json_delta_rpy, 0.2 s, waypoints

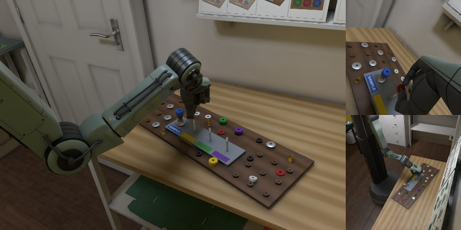R 627 33 907, 1 0 -100, 79 62 1, 7, tips 22 37 129, 24 72 131, 8 54 78, -13 51 69. Base. Camera 142 -632 1473, 43 70 -57, 80 -58 -12

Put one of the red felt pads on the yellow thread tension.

{"arm": {"position": {"x": -1.2, "y": -2.7, "z": -5.1}, "rotation": {"roll": -0.3, "pitch": 0.3, "yaw": -0.3}, "grip": 0.00, "thumb": {"thumb_x": 1.0, "thumb_y": 3.4, "thumb_z": -1.5}, "index": {"index_x": 1.0, "index_y": -3.1, "index_z": -1.2}, "middle": {"middle_x": 0.0, "middle_y": -0.2, "middle_z": 0.3}, "ring": {"ring_x": 0.0, "ring_y": 0.0, "ring_z": -0.1}}, "base": {"forward": 0.1, "left": 0.0, "turn_left": 0.0}}
